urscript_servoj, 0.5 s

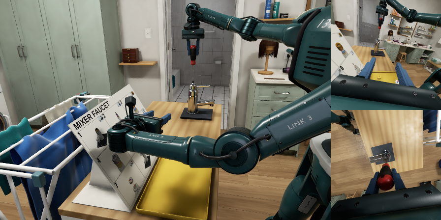R joints 92 58 -66 47 -107 111 -104, 497 -568 348, -1 1 -100, 100 1 -1, 33. L joints 49 1 -20 40 -78 92 -93, 538 -30 210, -25 -97 -6, -97 25 -1, 56. Torso joints 489. Base. Camera 332 667 508, 24 -90 -36, -97 -24 -3
servoj([1.6132, 1.0129, -1.1459, 0.8165, -1.8757, 1.9327, -1.8229]) # right
rq_move(179) # right
servoj([0.8562, 0.0163, -0.3485, 0.6975, -1.3593, 1.6120, -1.6279]) # left
rq_move(125) # left
set_torso([0.489])
set_base([0.000, 0.000, 0.0000])

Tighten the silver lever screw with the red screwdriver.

servoj([1.5882, 1.0147, -1.1199, 0.8229, -1.8889, 1.9251, -1.3266]) # right
rq_move(253) # right
servoj([0.8595, 0.0146, -0.3491, 0.6906, -1.3599, 1.6119, -1.6306]) # left
set_base([0.000, 0.000, 0.0001])
